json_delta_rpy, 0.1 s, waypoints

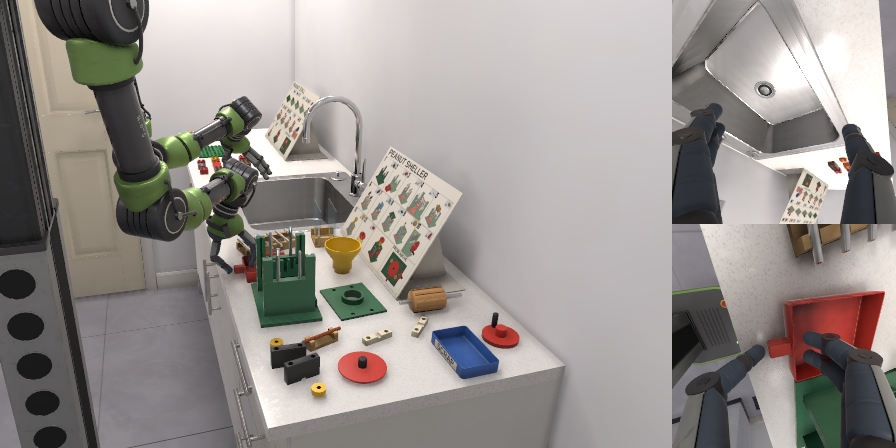R 335 122 33, 27 -2 -96, 96 -5 27, 41, tips 0 -30 145, 12 29 147, -12 29 147. L 433 520 149, 32 27 -91, -76 65 -7, 126, tips 0 75 145, 12 -74 147, -12 -74 147. Base. Camera 124 -1182 709, 31 86 -39, 94 -33 3

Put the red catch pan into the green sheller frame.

{"right": {"position": {"x": -0.5, "y": 0.6, "z": -8.9}, "rotation": {"roll": 0.2, "pitch": -0.1, "yaw": 0.1}, "thumb": {"thumb_x": 0.0, "thumb_y": -0.2, "thumb_z": 0.0}, "index": {"index_x": 0.0, "index_y": 0.8, "index_z": 0.4}, "middle": {"middle_x": 0.0, "middle_y": 0.8, "middle_z": 0.4}}, "left": {"position": {"x": 0.4, "y": -0.5, "z": 0.3}}, "base": {"forward": -0.3, "left": -0.1, "turn_left": 0.0}}
